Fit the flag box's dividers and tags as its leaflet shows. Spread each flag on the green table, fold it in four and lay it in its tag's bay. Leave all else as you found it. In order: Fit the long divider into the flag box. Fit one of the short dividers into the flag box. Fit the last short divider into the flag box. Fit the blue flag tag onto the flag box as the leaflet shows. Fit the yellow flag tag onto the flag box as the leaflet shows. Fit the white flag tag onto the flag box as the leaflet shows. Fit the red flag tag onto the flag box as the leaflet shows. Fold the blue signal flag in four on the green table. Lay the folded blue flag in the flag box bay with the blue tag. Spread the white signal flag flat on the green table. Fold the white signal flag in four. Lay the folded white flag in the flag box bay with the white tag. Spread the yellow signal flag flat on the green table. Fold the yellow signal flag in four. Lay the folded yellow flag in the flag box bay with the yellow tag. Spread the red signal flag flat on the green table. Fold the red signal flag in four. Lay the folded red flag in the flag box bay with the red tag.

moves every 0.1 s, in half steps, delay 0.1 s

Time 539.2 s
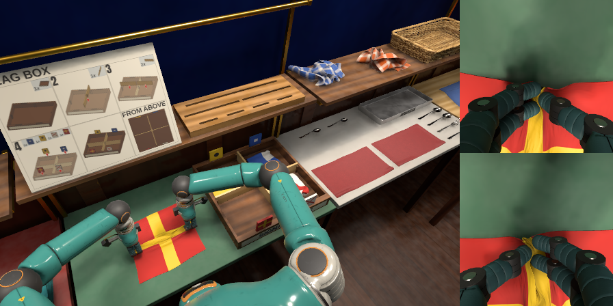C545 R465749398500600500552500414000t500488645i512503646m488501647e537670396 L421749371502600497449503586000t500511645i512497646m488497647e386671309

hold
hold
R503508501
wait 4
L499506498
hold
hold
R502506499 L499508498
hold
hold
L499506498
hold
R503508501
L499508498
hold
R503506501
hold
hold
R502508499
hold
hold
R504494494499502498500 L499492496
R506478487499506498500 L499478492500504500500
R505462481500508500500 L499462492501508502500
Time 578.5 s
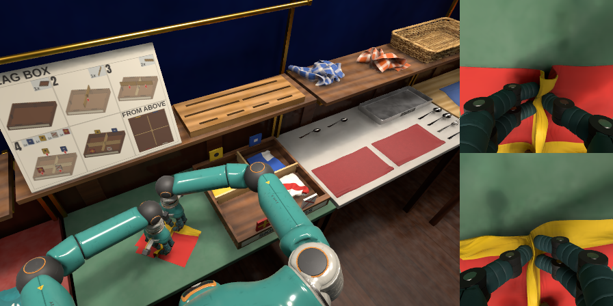C545 R453743394500600501594501467001t500487645i512505646m488505646e527668393 L445743370499600501406499533001t500513644i512495646m488494647e394671317

R511462483501510504500 L503462486499508503500
R512462482499510503500 L503460486499508503500
R512462482499510503500 L503460486501510504500
R511462483501510504500 L503462486501510504500
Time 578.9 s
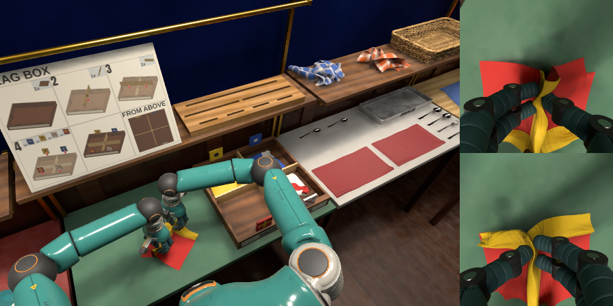C545 R456735390497600501592504460000t500487645i512505646m488505646e532664395 L446735367497600501408496539001t500512644i512495646m488494647e393666316

R511462483501510504500 L501462487500510504500
R511466483501510502500 L501468487500510504500
R509472486501510502500 L502472489501510504500
R508476486501510504500 L501474491501510504500
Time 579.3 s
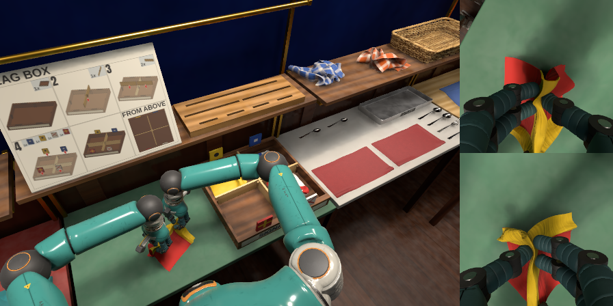C545 R458727387494600503588507453000t500487645i512505646m488505646e535660396 L446727365494600503412493546001t500512644i512495645m488494647e392662316

R508476486501512504500 L499476492501512504500
R510476487502514506500e514478503 L499476492502512506500
R510474487504514505500e514478503 L498474494505514507500
R510474487504514505500 L499474496505516507500
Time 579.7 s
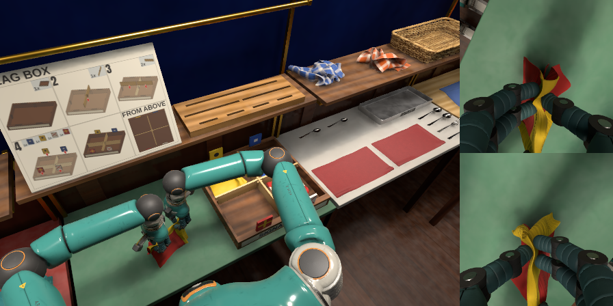C545 R460722384491599506583511445000t500487645i512505646m488505646e538656397 L445722363490599506417489554001t500512644i512495645m488494647e391658316

R508474488504516505500 L499474496505516507500
R508476488504516505500 L498474494504514505500
R508476486505516507500 L498474494504514505500
R508474486505516507500 L499474496505516507500e499474496
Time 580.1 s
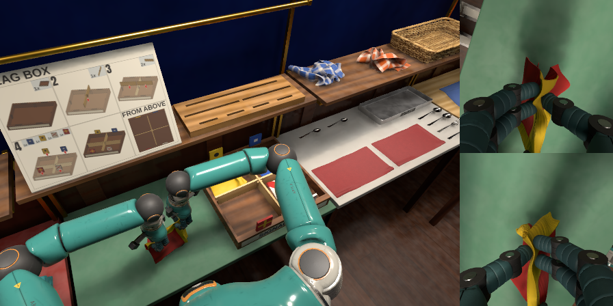C545 R461715381486598512574518435000t500487645i512505646m488505646e540653397 L445715362487598511425483564000t500512644i512495645m488494647e390654315

R508474488505516507500 L499474498505518509500
R510474487507518506500 L497474499507520508500
R510476487509522507500 L496476500507520508500
R508474488510522509500 L494474502510522509500
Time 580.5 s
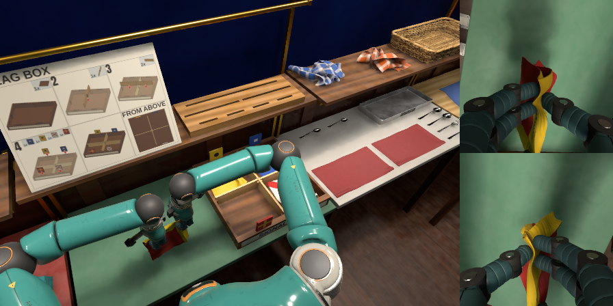C545 R463710379484597519564525428000t500487645i512505646m488505646e542649397 L444710362483597518435476572000t500512644i512495645m488494647e390649314

R506476489510522509500 L495474504512522508500
R506478489511522506500 L497476503512522508500
R506480489510520505500 L497478503509520507500
R505484492508516503500 L497482503507516506500
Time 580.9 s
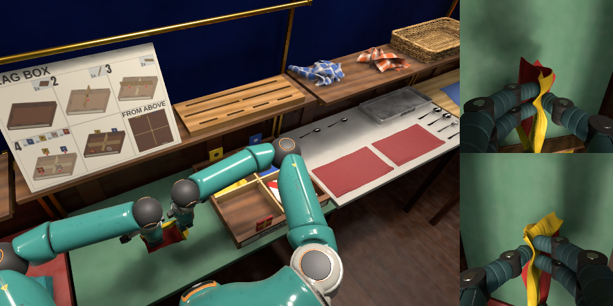C545 R464705377482594529551534421000t500487645i512505646m488505646e541646396 L443705363481594528449466579000t500512644i512495645m488494647e388646312

R504488494506512504500 L497488503506512504500
L499494503
hold
L500500500500500500500
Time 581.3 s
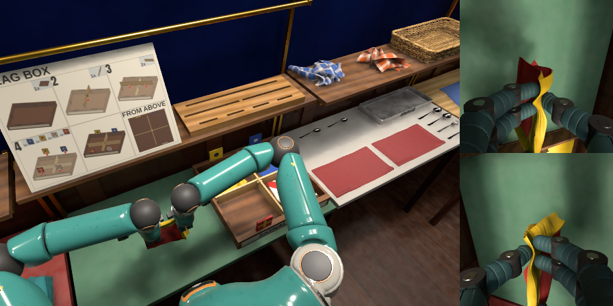C545 R465703376481593533546538419000t500487645i512505646m488505646e540645396 L443703364481593532454463581000t500512644i512495645m488494647e388645311

hold
hold
B500498500
B500494500
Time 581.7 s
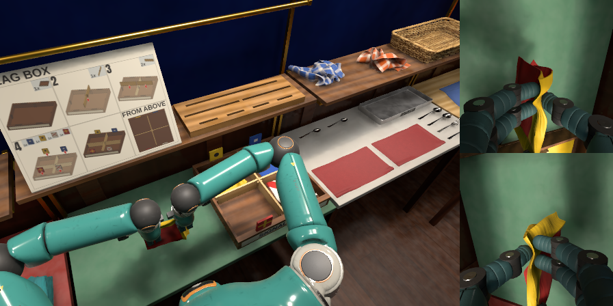C545 R465703376482593533546537419000t500487645i512505646m488505646e540645396 L443703364481593532454463581000t500512644i512495645m488494647e388645311

B501490500
B501486500
B501483500
L500500500 B502479500
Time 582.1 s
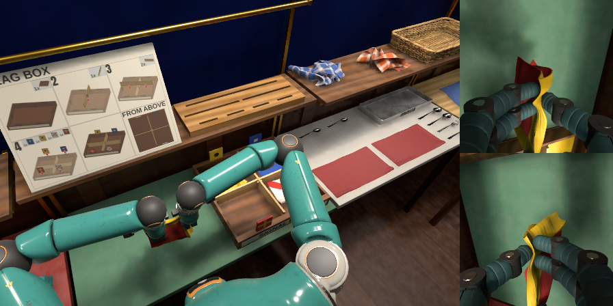C545 R470703379482593533546537419000t500487645i512505646m488505646e545645399 L448703367481593532454463581000t500512644i512495645m488494647e393645314

B502476499
B502473499
B502470500
B503468500
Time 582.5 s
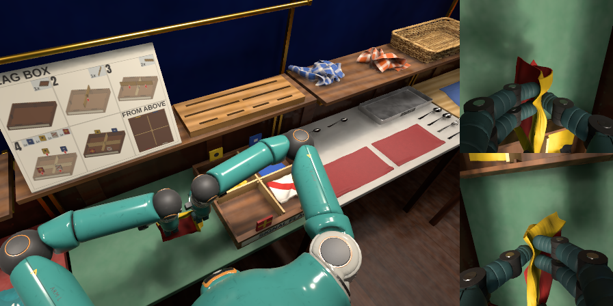C545 R479703386482593533546537419000t500487645i512505646m488505646e554645406 L457703373481593532454463581000t500512644i512495645m488494647e402645320

B503466500
B503464499
B503462499
B503462499
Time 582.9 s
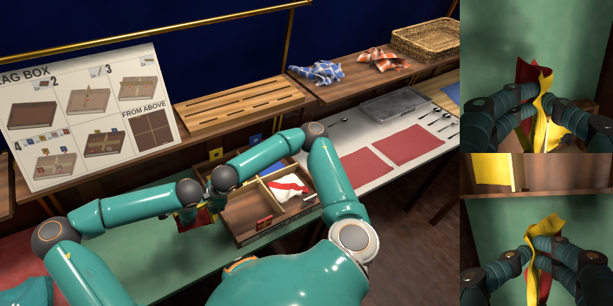C545 R492703395482593533545537419000t500487645i512505646m488505646e568645414 L470703382481593532454463581000t500512644i512495645m488494647e415645329

B503461500
B503461500
B503462500
B502463499
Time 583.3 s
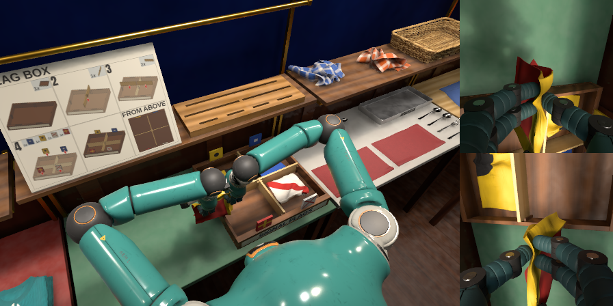C545 R507703404482593533545537419000t500487645i512505646m488505646e582645424 L485703392481593532454463581000t500512644i512495645m488494647e429645339

B502463499
B503465500
B503467500
B502469500
